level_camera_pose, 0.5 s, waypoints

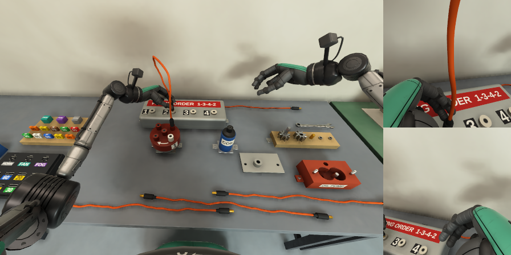R 226 296 453, -73 69 -2, -5 -3 100, 23, tips 15 28 124, 24 66 125, 6 66 125, -10 40 66, -22 39 60. L -87 414 517, 74 66 -9, -10 -3 -99, 19, tips 15 -30 124, 23 -64 125, 6 -63 125, -10 -40 66, -21 -39 60. Base. Camera 531, 0 74 68, 100 0 0
R556574363427569498495497600023t500500500i500500500m500500500r500500500l500500500 L478604379574566491490497401019t500500500i500500500m500500500r500500500l500500500 B500500500

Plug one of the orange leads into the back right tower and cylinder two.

Ri500501500 L479602379529596497489500401019t500501500
